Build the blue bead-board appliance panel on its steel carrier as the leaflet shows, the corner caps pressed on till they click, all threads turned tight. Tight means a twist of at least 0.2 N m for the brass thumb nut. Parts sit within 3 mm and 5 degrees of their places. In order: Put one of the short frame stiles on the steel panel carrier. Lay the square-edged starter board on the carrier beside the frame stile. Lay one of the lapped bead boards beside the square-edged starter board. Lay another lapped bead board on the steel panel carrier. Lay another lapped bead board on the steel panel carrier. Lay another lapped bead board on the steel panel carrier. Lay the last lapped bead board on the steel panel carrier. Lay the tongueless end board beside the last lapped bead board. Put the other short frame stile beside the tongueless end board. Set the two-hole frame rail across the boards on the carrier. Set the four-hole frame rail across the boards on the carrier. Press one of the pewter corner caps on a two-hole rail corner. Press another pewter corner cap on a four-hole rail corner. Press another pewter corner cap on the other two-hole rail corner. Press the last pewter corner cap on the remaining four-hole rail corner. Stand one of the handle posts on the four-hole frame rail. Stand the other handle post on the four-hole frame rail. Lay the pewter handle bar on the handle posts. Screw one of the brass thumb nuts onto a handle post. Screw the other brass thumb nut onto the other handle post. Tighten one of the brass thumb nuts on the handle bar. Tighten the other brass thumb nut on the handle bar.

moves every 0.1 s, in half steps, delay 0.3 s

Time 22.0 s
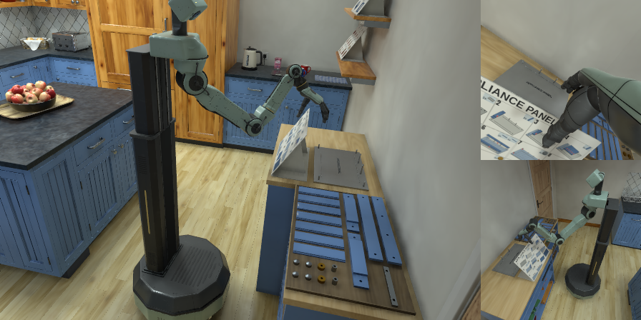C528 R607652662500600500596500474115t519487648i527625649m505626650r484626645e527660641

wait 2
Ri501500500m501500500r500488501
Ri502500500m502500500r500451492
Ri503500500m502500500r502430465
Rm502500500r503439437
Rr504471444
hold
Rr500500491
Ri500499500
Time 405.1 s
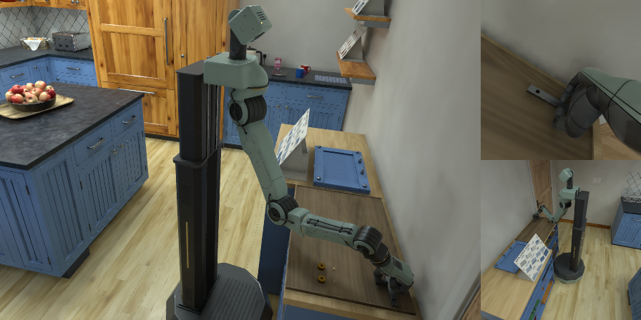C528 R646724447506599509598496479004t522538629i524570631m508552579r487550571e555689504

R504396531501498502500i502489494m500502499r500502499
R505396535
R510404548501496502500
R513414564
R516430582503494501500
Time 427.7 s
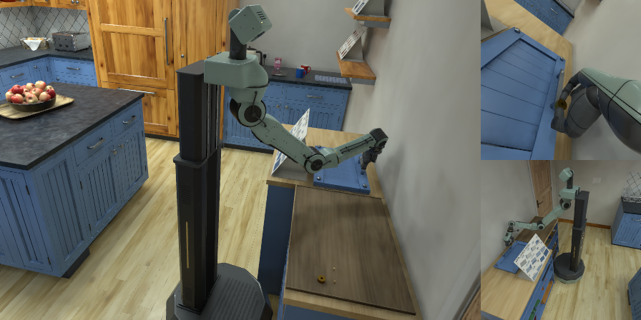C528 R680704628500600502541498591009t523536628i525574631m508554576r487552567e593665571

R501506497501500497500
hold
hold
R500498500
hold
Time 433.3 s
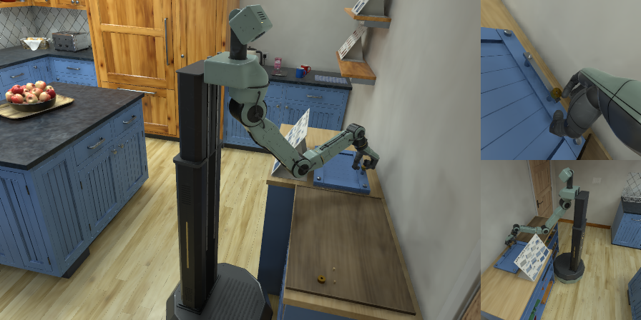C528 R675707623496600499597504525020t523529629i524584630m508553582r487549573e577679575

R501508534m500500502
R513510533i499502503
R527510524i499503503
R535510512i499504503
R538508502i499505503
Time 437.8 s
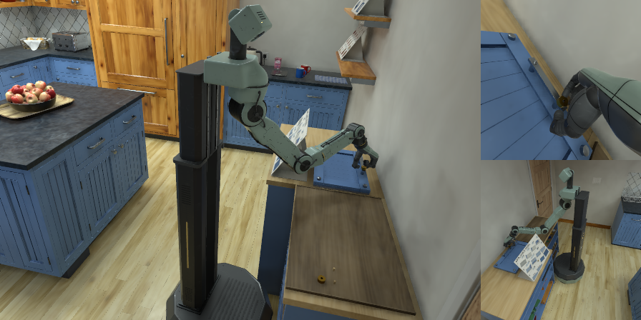C528 R678709629496600499597505526020t522530629i523587632m508553590r487548579e580675579

R496500480
R492498469i501492498
R480492467
R471488477i501492498
R464494497i501494498
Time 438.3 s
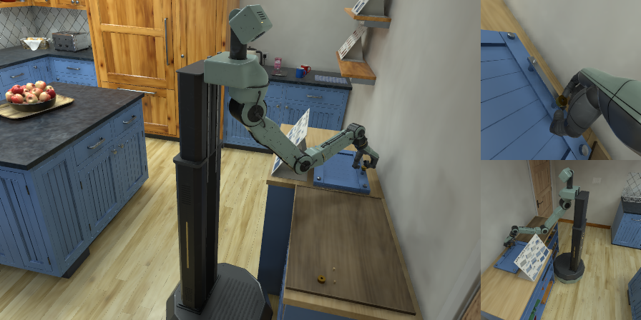C528 R678709627496600498597505525020t522530629i522586631m508553590r487548579e579677577

R465504516i499500500
R476508527i500503501
R487508533i499505502
R501510536
R516510535i499505502
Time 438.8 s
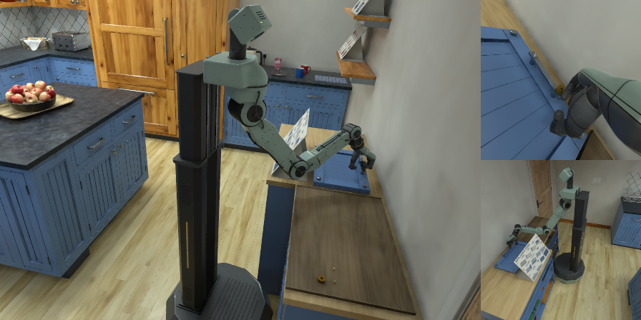C528 R671708624496600499597504525016t522530629i523578629m508553590r487548579e575681575

R527510524i499506502
R535510512i499506502
R538506502
R535500495
R515498483i500499500
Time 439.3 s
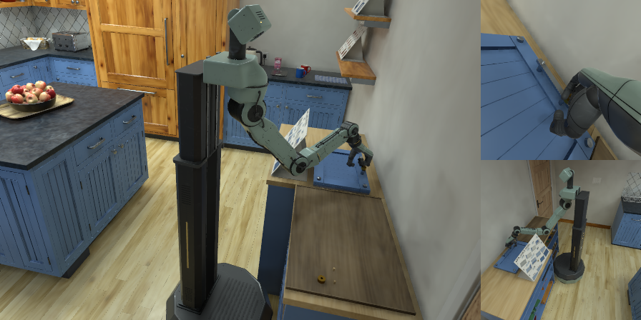C528 R672708632496600499597504525017t522530629i523580629m508553590r487548579e576678580

R497500471i500498500
R490502465
R492498464i501496499
R484494465i501493498
R473488476i501493498
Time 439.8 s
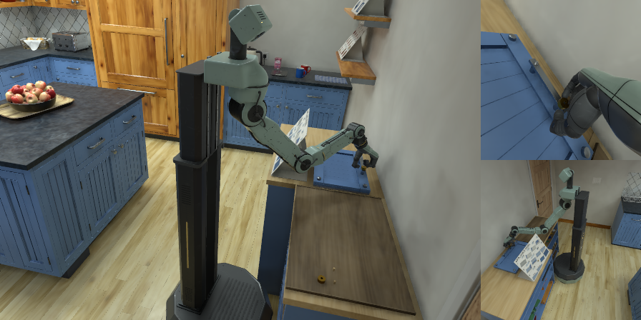C528 R678709630495600499597505525020t522530629i522586631m508553590r487548579e580675579

R466494496i501494498
R465504516i500499500
R474508527i500501500
R486510536i500502501
R502510536
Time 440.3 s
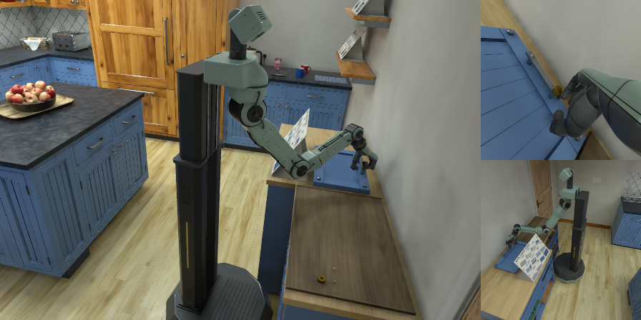C528 R673708623496600499597504525017t522530629i523581630m508553590r487548579e576680575

R515510533i499504502
R527510524
R535510512i499505503
R538508502
R535502495i499504502
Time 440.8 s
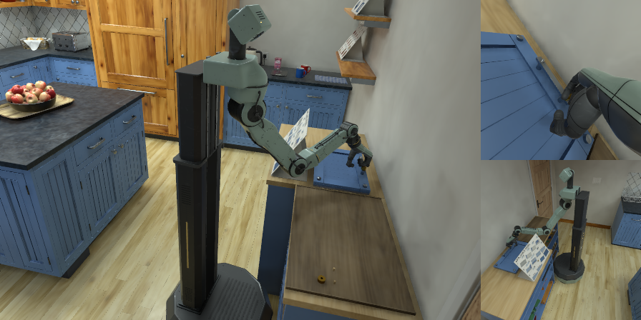C528 R671708631496600499597504525017t522530629i523580629m508553590r487548579e575679579

R515500483
R497500471i500499499
R492500464i501498499
R494498464i501496498
R485492467i501494498
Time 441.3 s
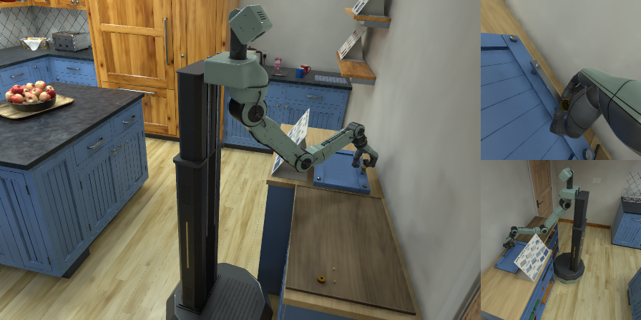C528 R679710631495600498597505525019t522530629i522585632m508553590r487548579e581674580

R473486476i501493498
R464494497i501494498
R465504516i500499500
R474508527i500501501
R486508536i500502501
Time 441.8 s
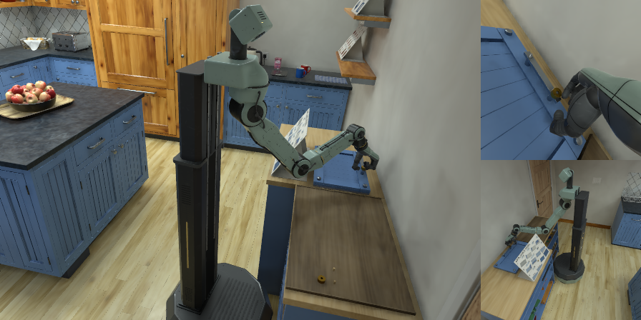C528 R675708623496600499597505525018t522530629i523582630m508553590r487548579e577679575

R499508539
R512506540i499503502
R541506531i499504502
R562504514
R539502484i500500499
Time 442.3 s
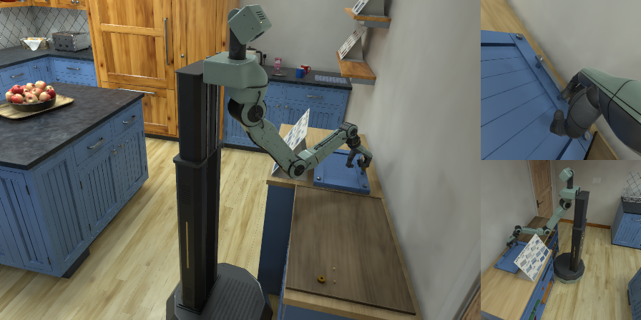C528 R670708631496600499597504525017t522530629i523580630m508553590r487548579e575679579

R506502461i500499499
R493500455
R494496459
R485492463i501494499
R473488474i501493499
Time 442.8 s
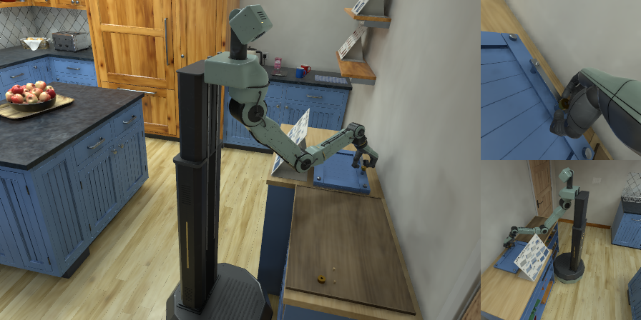C528 R678710630495600499597505526020t522530629i522585631m508553590r487548579e580675579

R466492496i501494499
R465504516i500499500
R475510529i500501500
R486508536
R497508540i500503501
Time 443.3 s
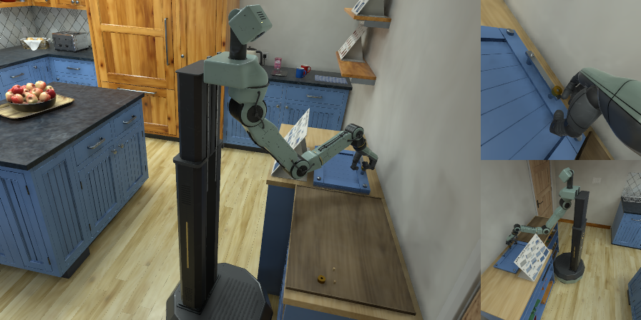C528 R673708623496600499597504525018t522530629i523581630m508553590r487548579e576680575

R512506540
R542506530i499503502
R563504518i499502501
R545500506i499500500
R515498500i500499499
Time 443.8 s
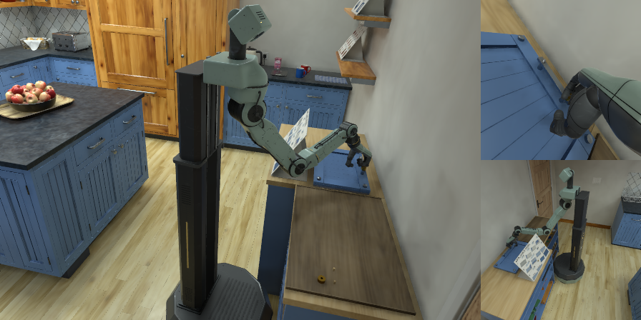C528 R670709632496600499597504525018t522530629i523581630m508553590r487548579e575679579

hold
hold
R496478489t500498500i500502500
R489462472
R474464446t500498500
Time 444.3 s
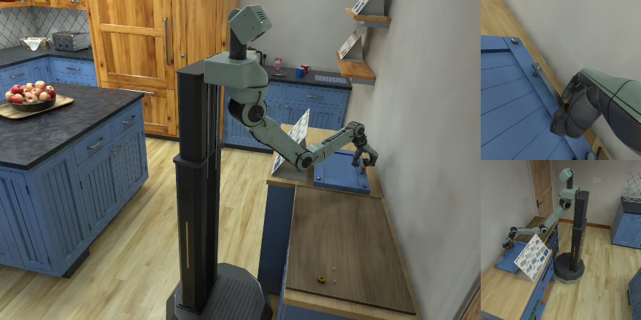C528 R679709634495600498597505525018t522530629i523582630m508553590r487548579e581672582

R461478423
R455488408
R453496405499504503500
R452500403499508503500
R452502403498512501500
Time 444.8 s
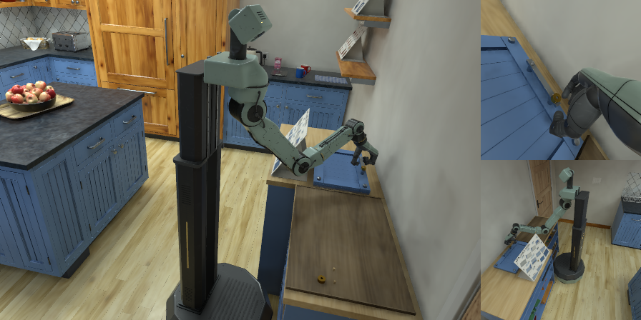C528 R674702623496600499597504525021t522528629i523584630m508553590r487548579e578678576

R452502403498516501500
R452502403498516501500
R452502401498518501500
R452502401498520501500
R452500403498520501500
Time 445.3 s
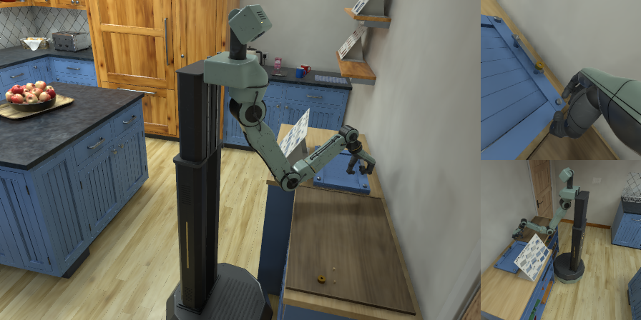C528 R660702597497600499599503517021t522528629i523584630m508553590r487548579e566691563

R452500403498520501500
R452500403498520501500
R452502403498522501500
R452502403498522501500
R452500403497522499500
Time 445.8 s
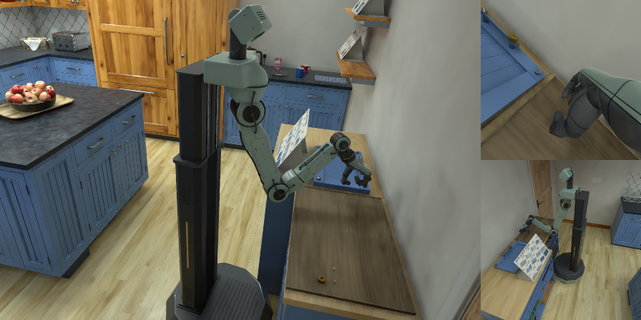C528 R647702570498600500600502499021t522528629i523584630m508553590r487548579e553698552

R452500403497524499500
R451502403498524501500
R452502403498522501500
R452500401497522499500
R452500401497524499500
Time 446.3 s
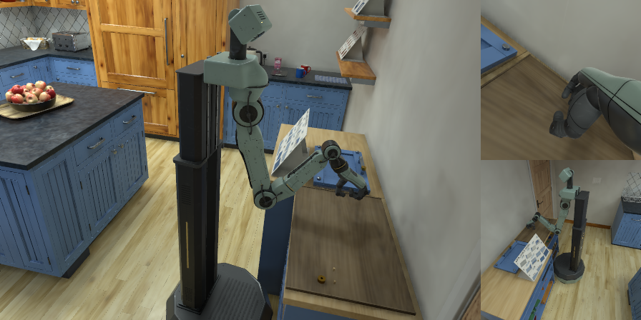C528 R634702544500600500598500478021t522528629i523584630m508553590r487548579e540703545

R451502403497524499500
R452502403497522499500
R452500403497520499500
R452500403498520501500
R452500403498520501500
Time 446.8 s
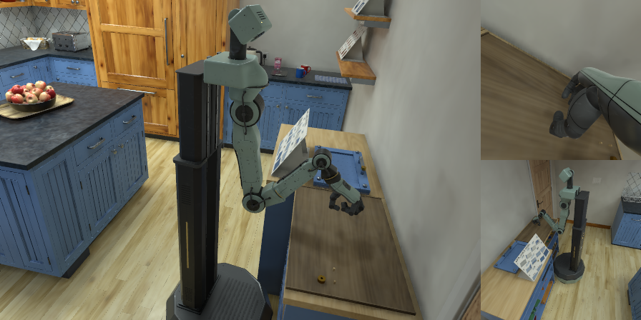C528 R620702517502600500591498458021t522528629i523584630m508553590r487548579e530705541

R452500403497518499500
R452502401497518499500
R451502403498516501500
R452500403498514501500
R452500403498510501500
